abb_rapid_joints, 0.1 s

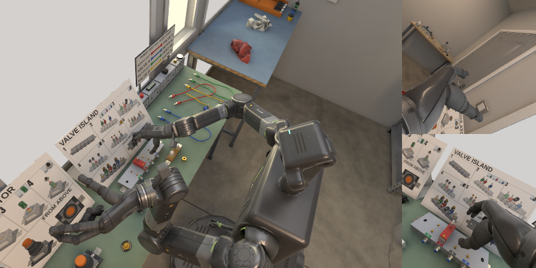R joints 63 40 -72 108 29 -52 69, 544 -65 115, 22 32 -92, 94 17 29, 65, tips 15 7 124, 23 87 126, 6 87 126, -10 40 66, -21 39 59. L joints 54 2 -9 132 -59 -95 93, 446 342 511, 95 29 7, 29 -96 -1, 96, tips 15 12 123, 23 -106 124, 6 -106 125, -10 -40 66, -22 -39 59. Torso joints 289. Base. Camera 195 440 1065, 14 -59 -79, -88 -44 17
T_ROB_R: MoveAbsJ [62.8,40.5,-72.4,108.3,28.6,-52.3,69.0], vmax, fine, tool0;
T_ROB_R: g_MoveTo 64.8;
T_ROB_R: Set_thumb [14.8,7.1,124.4];
T_ROB_R: Set_index [23.3,86.9,125.5];
T_ROB_R: Set_middle [5.9,86.9,125.7];
T_ROB_R: Set_ring [-9.8,40.3,65.7];
T_ROB_R: Set_little [-21.5,38.5,59.3];
T_ROB_L: MoveAbsJ [54.2,1.9,-9.4,132.2,-58.6,-95.3,93.4], vmax, fine, tool0;
T_ROB_L: g_MoveTo 96.0;
T_ROB_L: Set_thumb [15.1,12.3,123.0];
T_ROB_L: Set_index [23.2,-105.5,124.3];
T_ROB_L: Set_middle [6.1,-106.2,125.3];
T_ROB_L: Set_ring [-9.9,-40.4,66.4];
T_ROB_L: Set_little [-21.7,-39.3,59.4];
Set_torso [289.4];
Set_base [0.0,0.0,0.0];

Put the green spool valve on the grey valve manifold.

T_ROB_R: MoveAbsJ [62.3,46.6,-75.3,111.0,18.5,-44.9,59.6], vmax, fine, tool0;
T_ROB_R: g_MoveTo 64.9;
T_ROB_R: Set_thumb [14.8,6.5,125.0];
T_ROB_R: Set_index [23.3,87.5,125.6];
T_ROB_R: Set_middle [6.3,87.1,125.7];
T_ROB_R: Set_ring [-9.9,40.3,65.3];
T_ROB_R: Set_little [-21.2,38.5,59.3];
T_ROB_L: MoveAbsJ [54.3,1.9,-9.4,132.2,-58.6,-95.3,93.4], vmax, fine, tool0;
T_ROB_L: Set_thumb [15.0,11.9,123.1];
T_ROB_L: Set_index [22.6,-105.7,124.2];
T_ROB_L: Set_middle [6.2,-106.2,125.3];
T_ROB_L: Set_ring [-9.9,-40.6,66.4];
T_ROB_L: Set_little [-21.5,-39.4,59.3];
